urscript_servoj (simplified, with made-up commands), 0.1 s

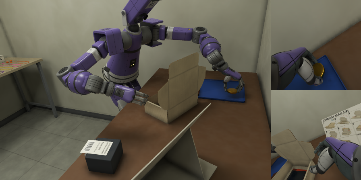R joints 30 70 3 101 120 -51 13, 489 -289 190, -3 84 -54, 100 4 0, 45, tips 15 17 124, 21 77 126, 4 77 125, -13 77 122. L joints 111 44 -99 85 45 -67 86, 643 265 53, 3 2 -100, -86 -50 -3, 49, tips 15 -12 124, 21 -75 125, 3 -76 126, -12 -69 122. Torso joints 398. Base. Camera 1142 -776 611, -74 52 -43, 61 78 -11
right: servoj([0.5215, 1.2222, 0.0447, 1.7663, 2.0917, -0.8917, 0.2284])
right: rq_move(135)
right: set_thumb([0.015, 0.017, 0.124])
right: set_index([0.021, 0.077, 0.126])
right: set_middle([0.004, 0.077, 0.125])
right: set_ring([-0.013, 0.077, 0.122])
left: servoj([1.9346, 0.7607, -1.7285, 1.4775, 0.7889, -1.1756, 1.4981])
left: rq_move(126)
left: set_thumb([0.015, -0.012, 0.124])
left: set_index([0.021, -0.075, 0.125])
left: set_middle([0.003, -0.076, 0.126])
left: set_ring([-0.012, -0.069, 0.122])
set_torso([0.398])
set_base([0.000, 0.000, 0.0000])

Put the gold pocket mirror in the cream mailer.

right: servoj([0.5212, 1.2233, 0.0464, 1.7671, 2.0921, -0.8916, 0.2293])
right: rq_move(136)
right: set_index([0.021, 0.078, 0.125])
left: servoj([2.0297, 0.7846, -1.7093, 1.5725, 0.8541, -1.2762, 1.4753])
left: rq_move(166)
left: set_thumb([0.017, -0.035, 0.121])
left: set_index([0.020, -0.062, 0.123])
left: set_middle([0.004, -0.069, 0.124])
